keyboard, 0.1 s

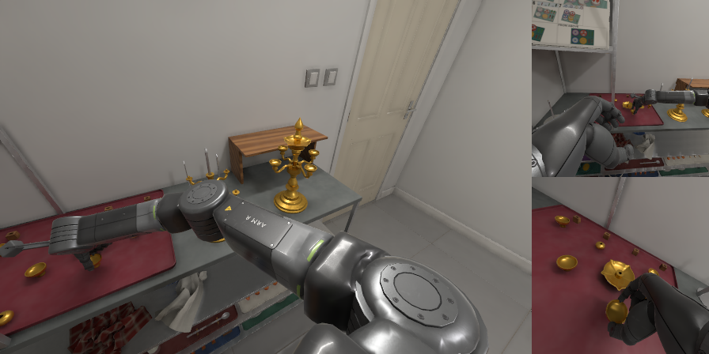R -501 530 346, -19 98 -9, -47 0 88, 23, tips 15 20 124, 15 72 126, 7 44 65, -10 41 57, -21 41 52. L -436 220 -114, 42 71 56, 65 20 -74, 40, tips 15 -20 124, 21 -74 125, 4 -74 125, -12 -75 122, -27 -77 109. Base. Head -47 33. Camera 585, 1 56 83, 100 -2 0

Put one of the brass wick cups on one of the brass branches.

R> r20 x15
